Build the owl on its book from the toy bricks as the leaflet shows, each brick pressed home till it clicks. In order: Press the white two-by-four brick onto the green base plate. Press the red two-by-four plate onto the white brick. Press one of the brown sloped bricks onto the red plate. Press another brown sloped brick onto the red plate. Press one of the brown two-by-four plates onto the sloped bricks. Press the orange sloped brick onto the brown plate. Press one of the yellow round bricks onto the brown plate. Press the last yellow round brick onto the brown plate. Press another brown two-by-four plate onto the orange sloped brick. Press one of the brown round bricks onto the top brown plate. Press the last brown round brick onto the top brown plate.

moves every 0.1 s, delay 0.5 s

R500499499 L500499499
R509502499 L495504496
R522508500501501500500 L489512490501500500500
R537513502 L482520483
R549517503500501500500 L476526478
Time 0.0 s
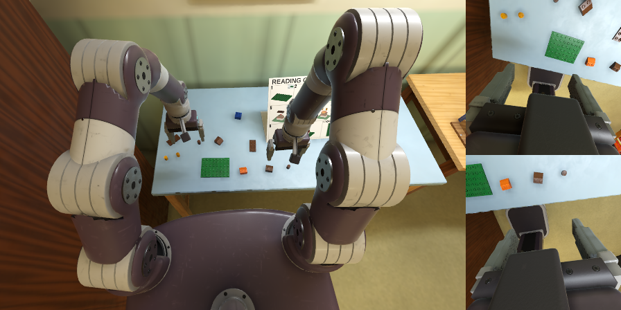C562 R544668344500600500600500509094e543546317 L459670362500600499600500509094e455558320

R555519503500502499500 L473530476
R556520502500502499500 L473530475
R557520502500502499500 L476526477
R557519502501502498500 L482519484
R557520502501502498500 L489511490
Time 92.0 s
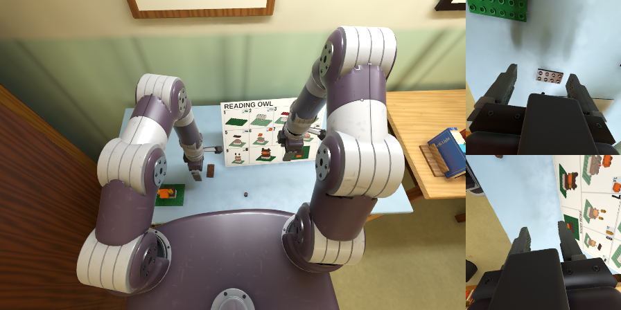C562 R549679353500600500500500600049e546558326 L471717357499600499504501600086e465591337

hold
L500499500
L499500499
L496503496
L495507495
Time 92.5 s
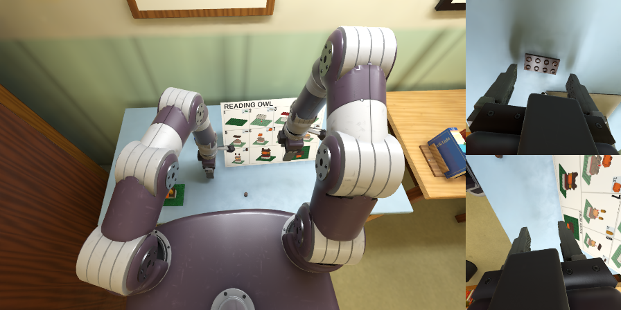C562 R549679353500600500500500600049e546558326 L476722359500600500504500600086e470599337

L497511497
L499513499
L500512499
L500508499
L500503499
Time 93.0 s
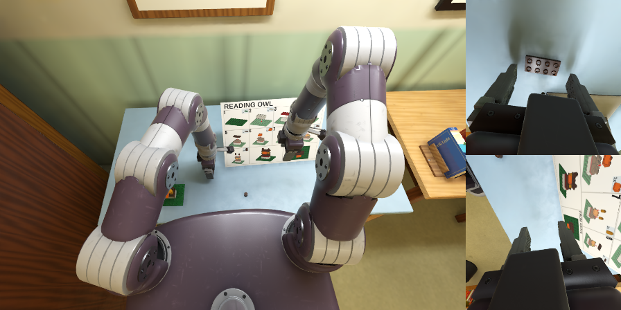C562 R549679353500600500500500600049e546558326 L475724358500600500504500600086e469600337

hold
hold
hold
hold
L499500499
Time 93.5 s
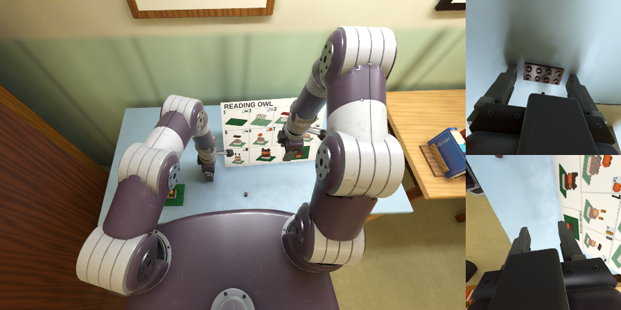C562 R549679353500600500500500600049e546558326 L475729358500600500504500600086e469605338

L498500499
hold
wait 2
L500499499500500500460
L500499499500500500460
L500499500500500500460
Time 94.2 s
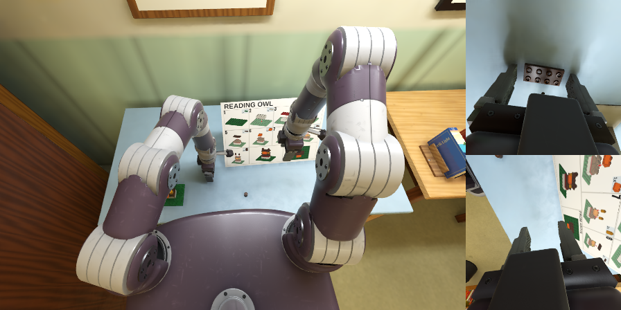C562 R549679353500600500500500600049e546558326 L474730358500600500504500600086e469606338

L500499500500500500490
L499490499500500500490
L499475499500500500490
L490464493500509500500
L474462482500526500500
L461468474500538500500
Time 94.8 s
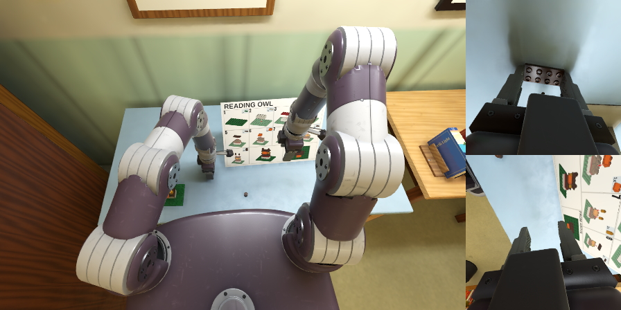C562 R549679353500600500500500600049e546558326 L475730358500600500504500600063e469606338

L454476469499544501500
L451481467499547501500
Re500500499 L451483467499548501500e459481498
Re500501498 L453485469499547501500e457484495
L451486469499548501500e454486490
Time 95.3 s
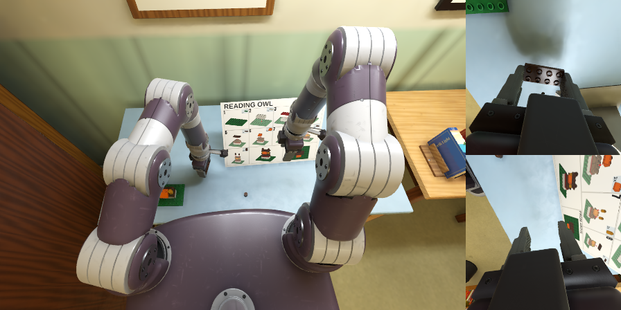C562 R549679353499600500500500600049e546558326 L465713352501600501537499593063e462588336

L458493471499541501500e459494490
L470503478500530501500
L482508487500518502500
L493507494
L499504499
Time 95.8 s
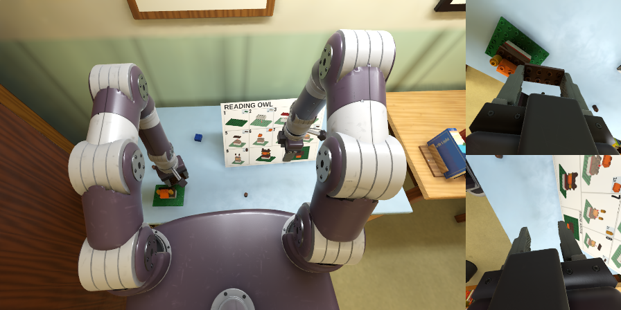C562 R549680353499600500500500600049e546559326 L439705335501600500596499530063e439578333

hold
hold
hold
L500500499
L501502500500501500500
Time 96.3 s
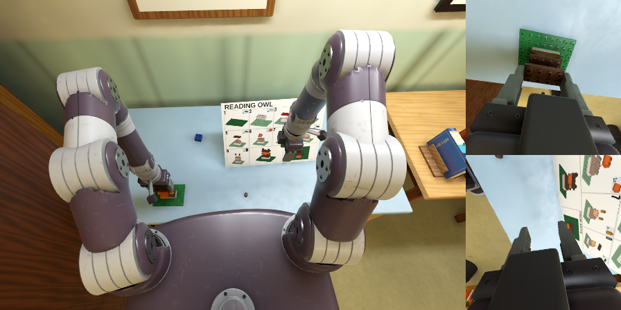C562 R549680354500600500500500600049e546559326 L431708329500600500600500500063e430581332

L502503500
L501503499
L500503499
L500503499
L500502499
hold
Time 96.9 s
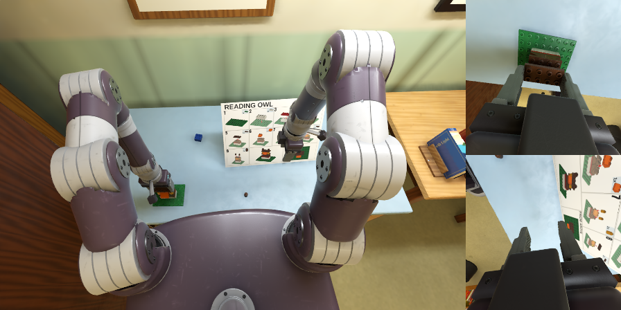C562 R549680354500600500500500600049e546559326 L431709329500600500600500499063e430582332

hold
L500503499
L500506499
L500507499
L500506499
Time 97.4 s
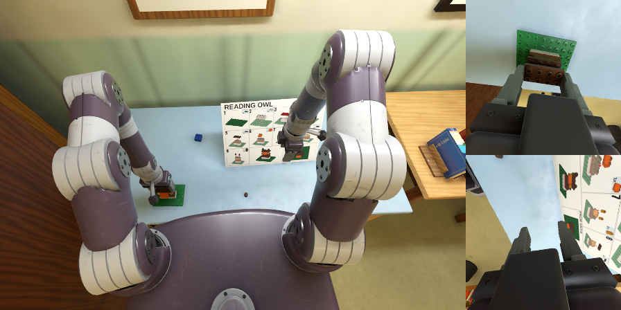C562 R549680354500600500500500600049e546559326 L431710329500600500600500499063e430583333

hold
L500505499
L500503499
L500501499
L500500499
hold
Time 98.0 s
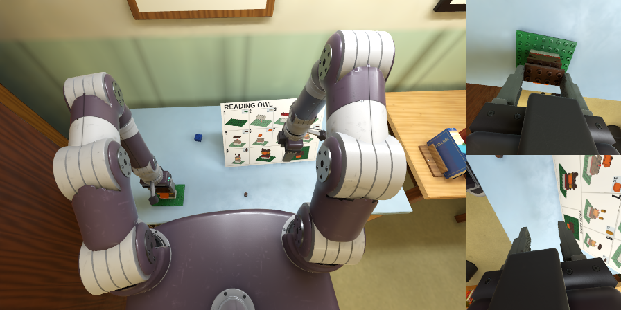C561 R549680354500600500500500600049e546559327 L431711330500600500600500500063e430584334

hold
L500500499500500500518
hold
hold
hold
L500492500
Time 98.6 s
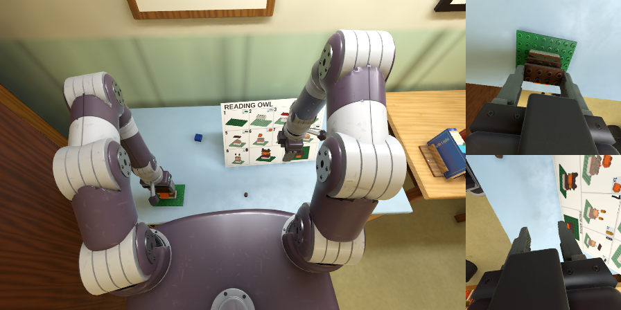C562 R549680354500600500500500600049e546559326 L431711330500600500600500500063e430584333

L498478503
L490478515
L478493532
L470509545
L468517549
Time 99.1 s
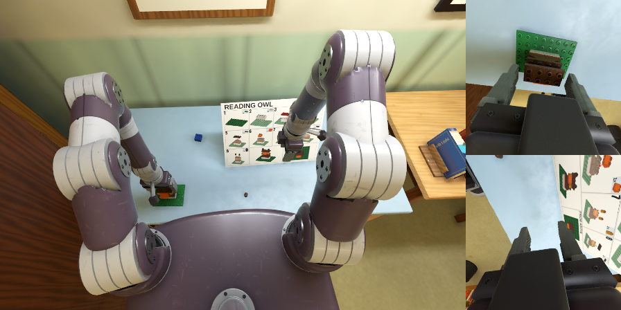C562 R549680354500600500500500600049e546559326 L431710329500600500600500500081e430583333

L470521547
L471524546
L476524536
L485524521
L494518509
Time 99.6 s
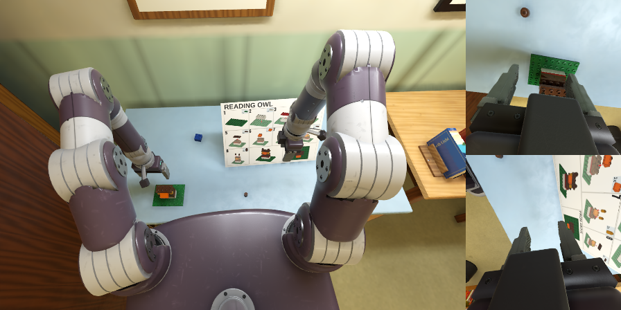C562 R549680354500600500500500600049e546559326 L420709348500600499600500500081e425584333

L498508503
hold
hold
L501499499
hold
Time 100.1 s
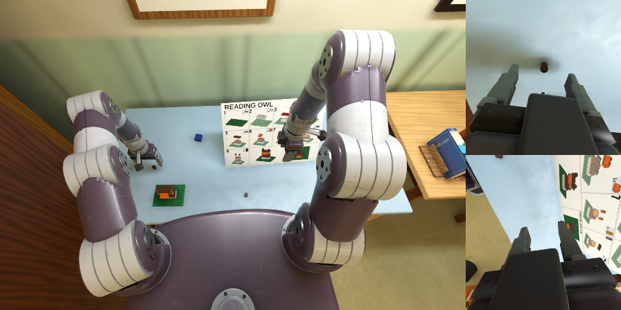C562 R549680353500600500500500600049e547559326 L410722364501600499600499499081e420601336

hold
L501499500
hold
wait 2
L502506500500500500460
L503514500500500500460
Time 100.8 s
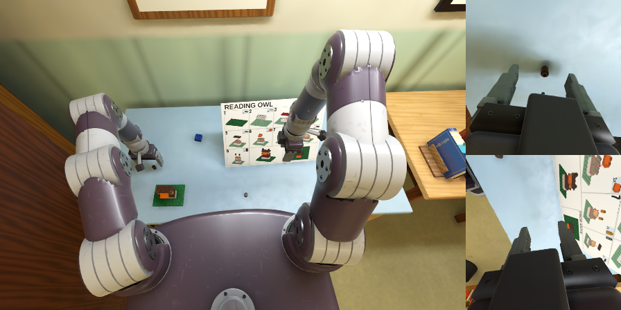C562 R549680353500600500500500600049e546559326 L410722364500600500600500500081e420602336

L503516500500500500464
L501513500
L500506499
hold
hold
hold
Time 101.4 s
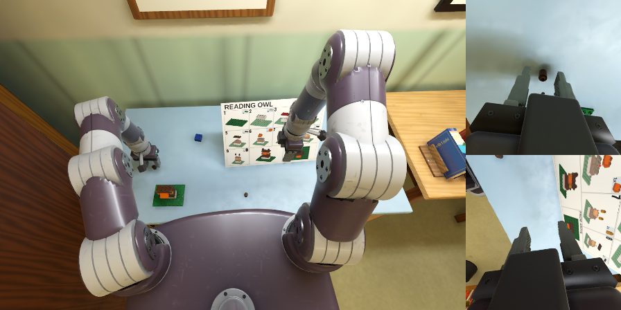C562 R549680353500600500500500600049e546559326 L411728365500600499600500500038e421607336

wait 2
L501500500500500500462
hold
L500499499
hold
L500491499
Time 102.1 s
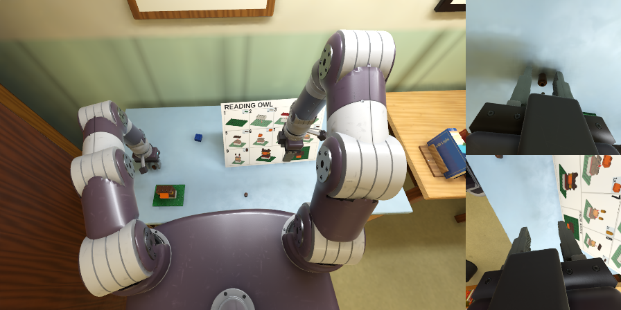C562 R549680353500600500500500600049e546559326 L411729364500600500600500500038e421608336

L500476499
L504464491501494500500
L510459476500485500500
L515462462499477500500
L519468453499471499500
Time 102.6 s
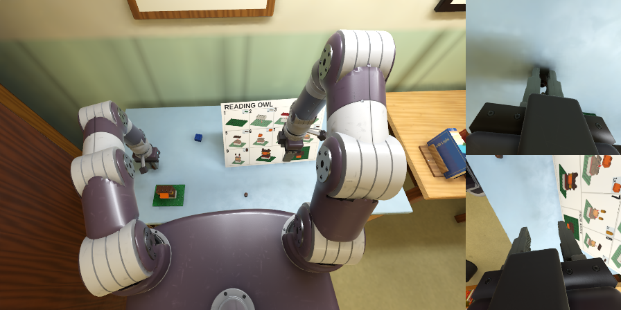C562 R549680353500600500500500600049e547559326 L411728364500600500600500500014e421607336

L521473449499468499500
L521477447499467499500
L519486453499471499500
L514497465499478499500
L509505479499487499500
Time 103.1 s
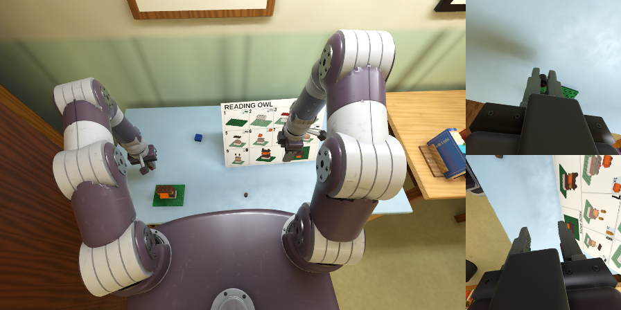C562 R549680353500600500500500600049e546559326 L416709350500600501595500531014e423584332

L504506490
L501504497500499500500
hold
hold
hold
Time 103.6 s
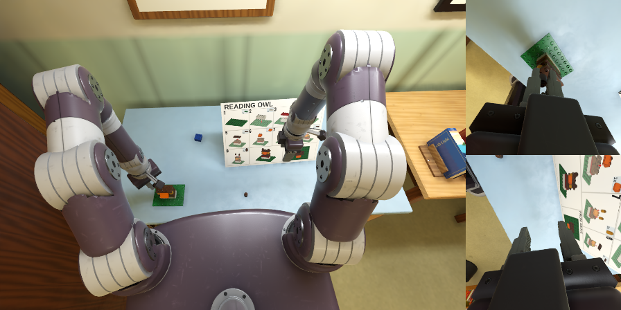C562 R549680354500600500500500600049e546559326 L424704330500600500571500570014e425576328

L500501499
L499502499
L499503499
L500503499
L500504499
L500504499
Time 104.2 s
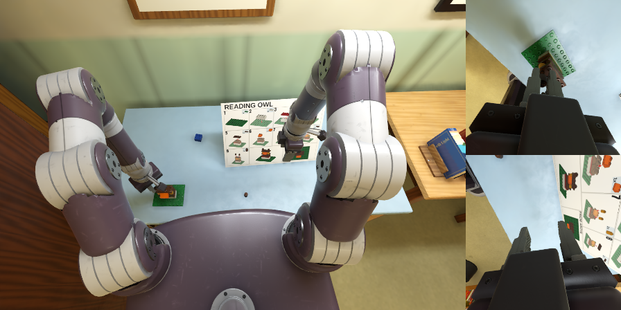C562 R549680354500600500500500600049e546559326 L424705329500600500571500570014e425578328

hold
hold
hold
hold
L501501499
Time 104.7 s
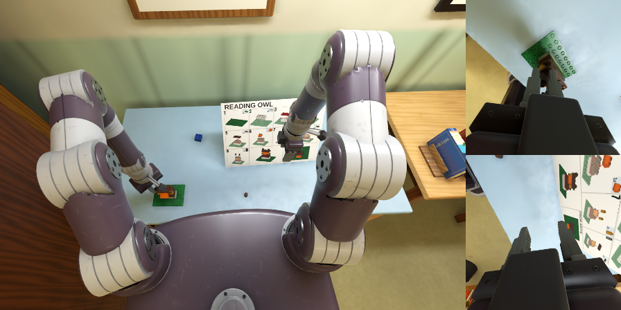C562 R549680354500600500500500600049e546559326 L424707329500600500571500570014e424580329

L501503499
hold
hold
L500502499
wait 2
L500499499
L500497499
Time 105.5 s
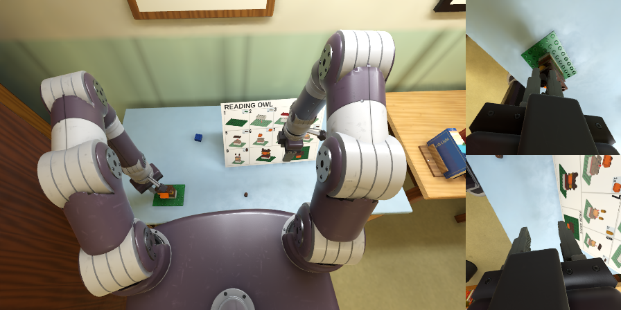C562 R549680354500600500500500600049e546559327 L424707330500600500571500570014e424580329

L500496500
hold
L500499500
L500500500
L500502500
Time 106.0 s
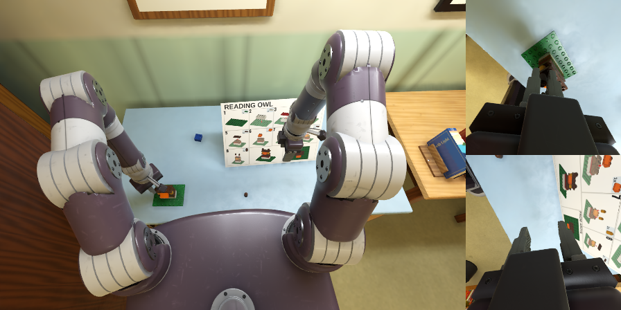C562 R549680354500600500500500600049e546559326 L424707329500600500571500570014e424580329

L500503499
hold
hold
hold
L501502499
L501504499
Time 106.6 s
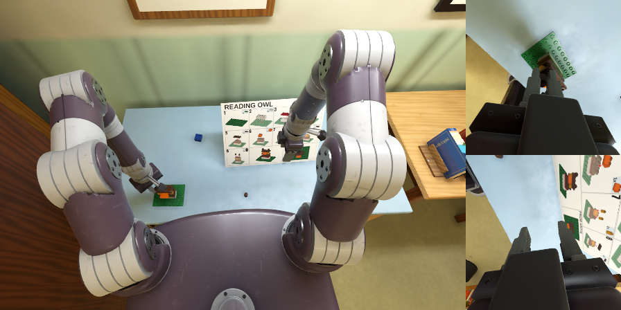C562 R549680354500600500500500600049e546559326 L424707330500600500571500570014e424580329

hold
hold
L500500500
L500499500
hold
L500499499
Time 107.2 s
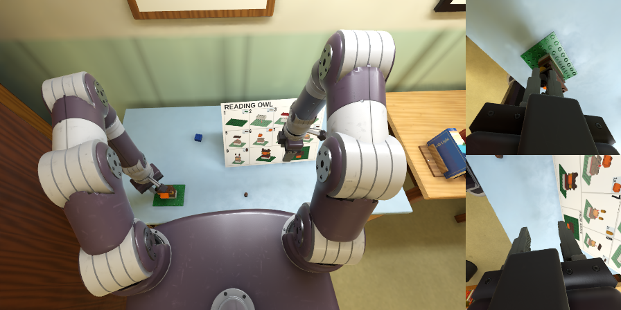C562 R549680354500600500500500600049e546559326 L424708330500600500571500570014e424581329

hold
hold
L500499499500500500523
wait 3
L500497500
L501484499
L505473499
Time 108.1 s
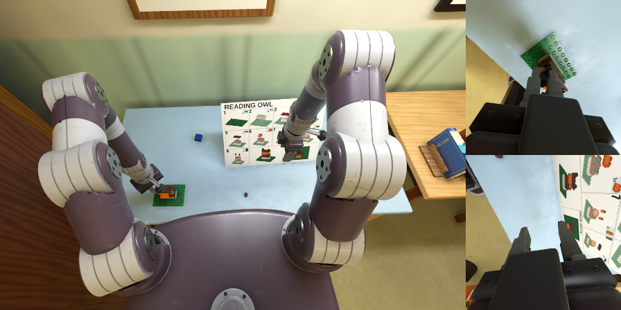C562 R549680354500600500500500600049e546559326 L424708329500600500571500570037e424581329

L524477499
L544487500
L556499501
L559508501
L558512501
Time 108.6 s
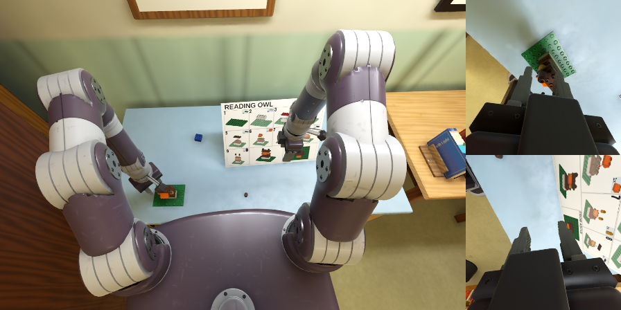C562 R549680354500600500500500600049e547559326 L426701330500600500571500570037e426575327

L557513500
L557513500
L558512500
L558512500
L557513500500500498500
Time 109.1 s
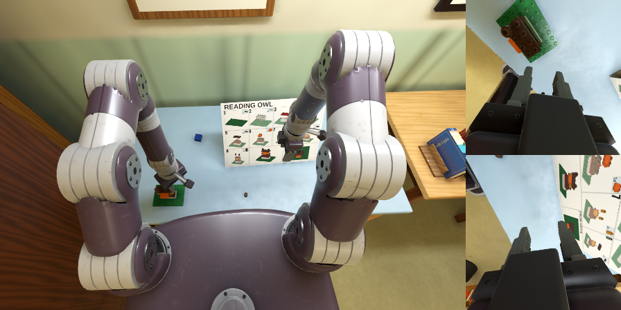C562 R549680354500600500500500600049e546559326 L452702330499600500571501570037e453575330

L558513501
L557512501
L557515501
L553518501
L538520500
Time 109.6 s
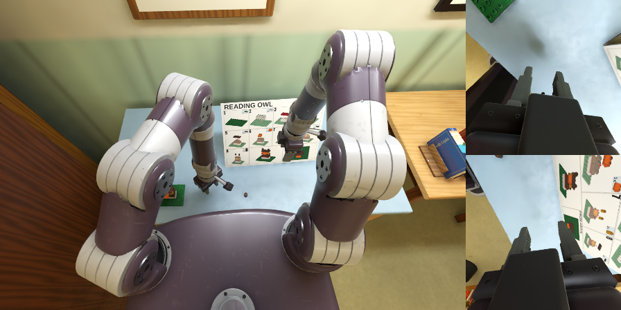C562 R549680354500600500500500600049e546559326 L483709330499600500571501570037e481582326

L520520499
L507512499
L502504499
hold
hold
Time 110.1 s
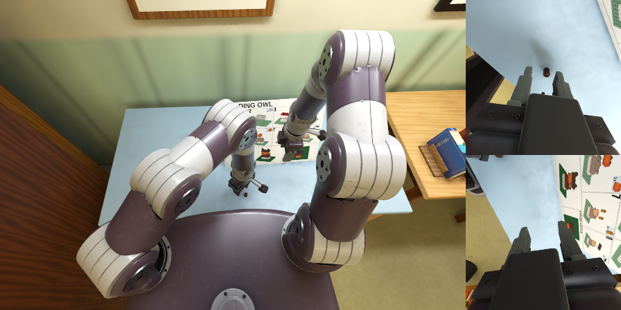C562 R549680354500600500500500600049e546559326 L511720331499600500571501570037e499593318

hold
hold
L498499499
hold
hold
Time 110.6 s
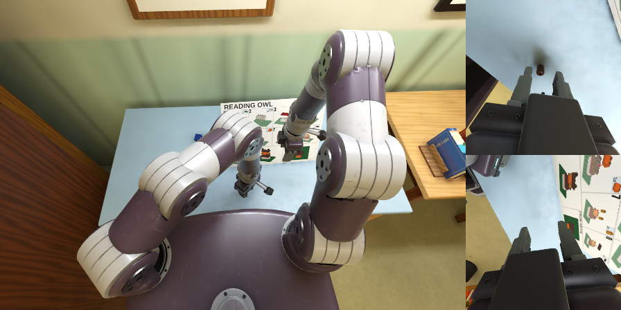C562 R549680354500600500500500600049e546559326 L512722331500600500571500570037e500597318

hold
L497507499
L495515499
L496516499
L498513499
L499507499
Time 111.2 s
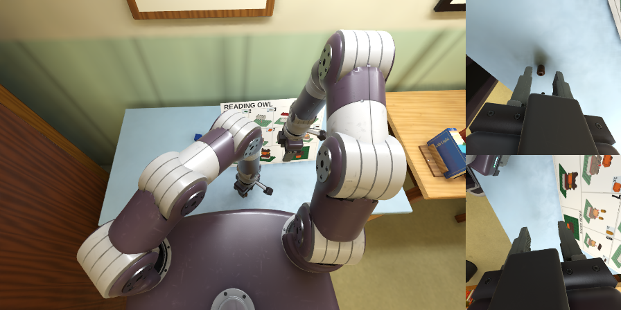C562 R549680354500600500500500600049e546559326 L512722331500600500571500570037e500597318

hold
hold
L499499499500500500462
hold
hold
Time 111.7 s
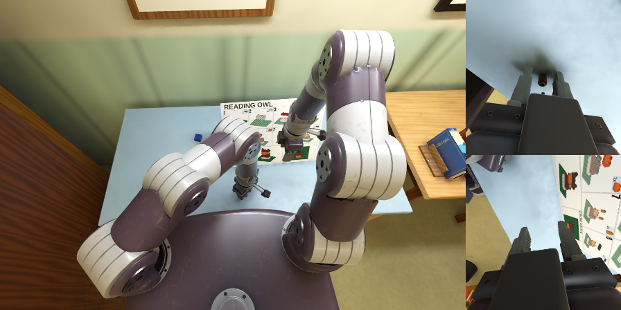C562 R549680354500600500500500600049e546559326 L511729331500600500571500570037e500604319

hold
L499497499
L499485499
L497472500501502500500
L482465501500510500500
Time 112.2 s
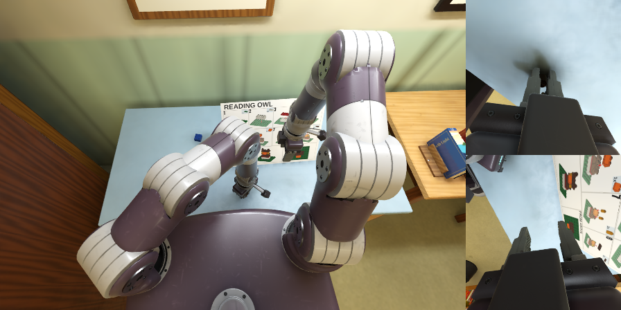C562 R549680354500600500500500600049e546559326 L511729331500600500571500570014e500604319

L465466501500520501500
L452474503500528501500
L445482503499532501500
L443485504499534501500
L444486505500534501500
L443487504500534501500
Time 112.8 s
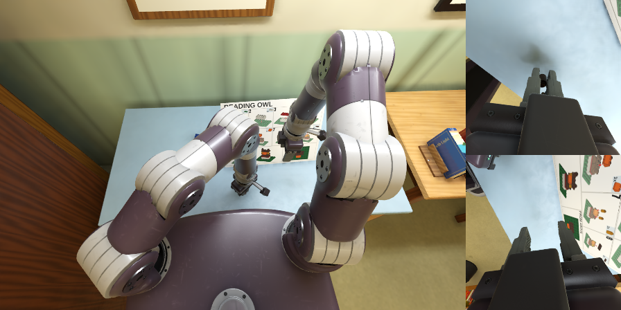C562 R549680354499600500500500600049e546559326 L505717331501600501578499562014e494589320

L442486503500534502500
L442486502501535502500
L442487500501535502500
L443487493500535502500
L446490487500534502500
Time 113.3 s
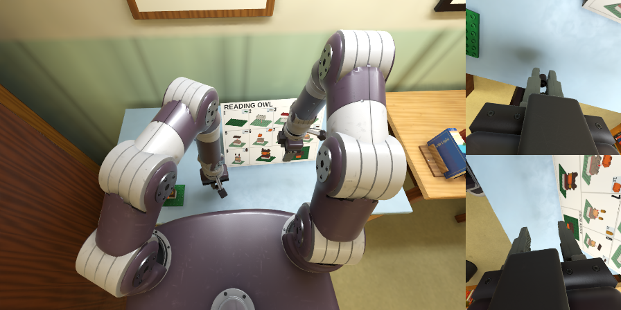C562 R549680354499600500500500600049e546559326 L474707334502600500600498500014e470581326

L461500487500525502500
L477510489500515501500
L489510495500507501500
L496506498
hold
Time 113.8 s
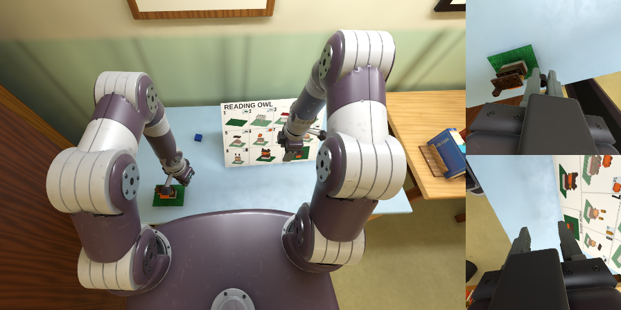C562 R549680354500600500500500600049e546559326 L447701333501600500583499445014e444574323

hold
hold
hold
L501502499
L502504499
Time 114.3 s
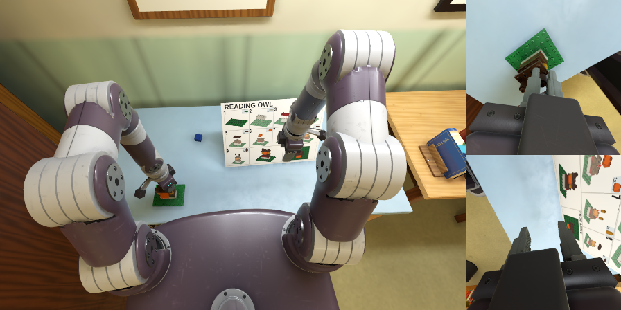C562 R549680354500600500500500600049e546559326 L438705329500600500571500429014e439578320

L502504500
L501503499
L500503499
L500503500
L500502499
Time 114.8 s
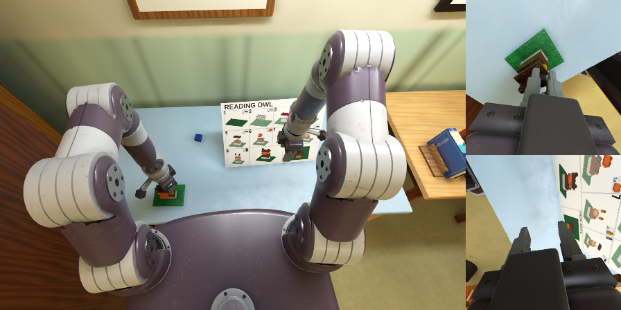C562 R549680354500600500500500600049e546559326 L438706329500600500571500429014e439579320

hold
hold
L500502499
L500504499
hold
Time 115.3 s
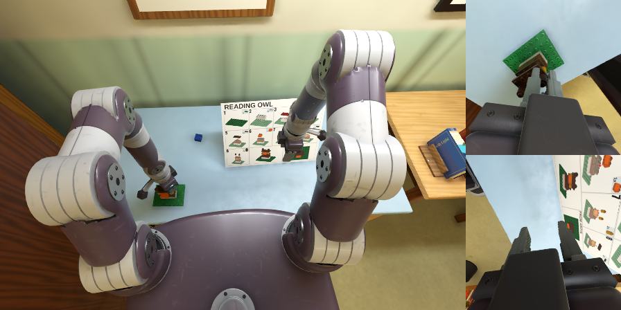C562 R549680354500600500500500600049e546559326 L438708330500600500571500429014e440581321

hold
L500500499
hold
L500499499
hold
hold
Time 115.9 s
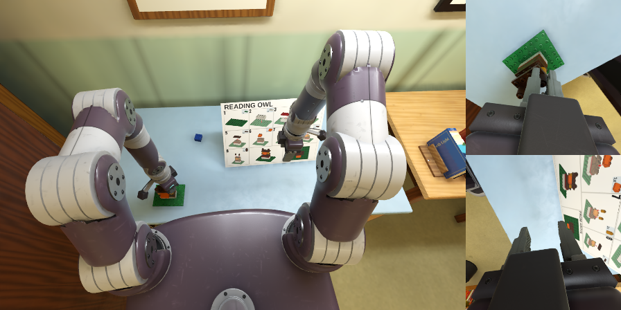C562 R549680354500600500500500600049e546559326 L438708329500600500571500429014e440582320

L500499499500500500520
hold
hold
hold
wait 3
L499500500
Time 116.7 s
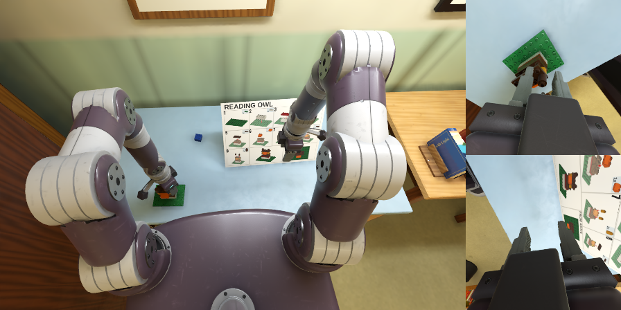C562 R549680354500600500500500600049e546559326 L438708329500600500571500429034e440582321

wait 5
L500494499
L500482499
L497475504
L490476517
L484482528
L479491537
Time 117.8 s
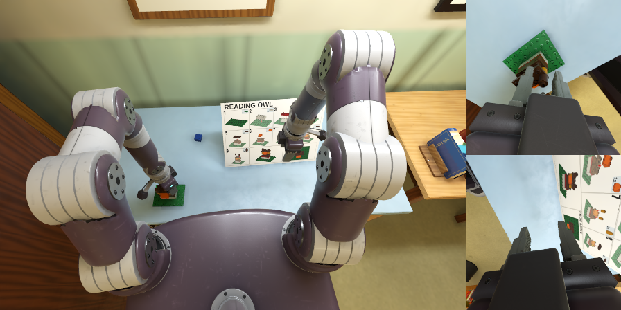C562 R549680354500600500500500600049e546559326 L438708330500600500571500429034e439581321

Re499500502 L476499542e490511495
L474503547e492521486
L476502544e488517502
L477498546
L488499541
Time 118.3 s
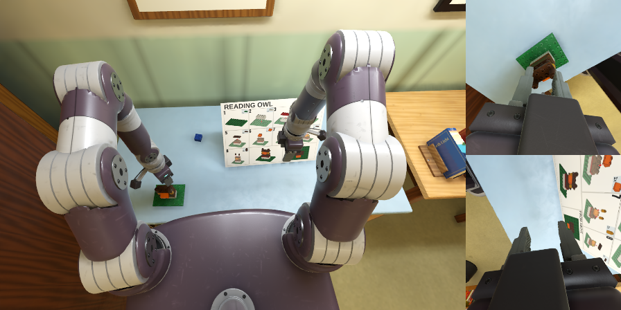C562 R549681354500600500500500600049e546560327 L432698341500600500571500429034e434571331

L498499527
L499500507
hold
hold
hold
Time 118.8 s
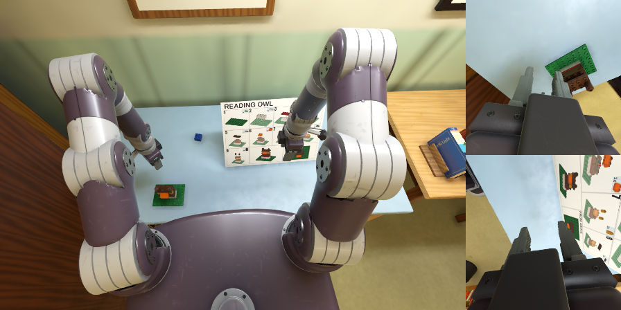C561 R549679354500600500500500600049e546558326 L422697358497600500571502430034e429576334

L500500499
L501500499
L501500499
hold
hold
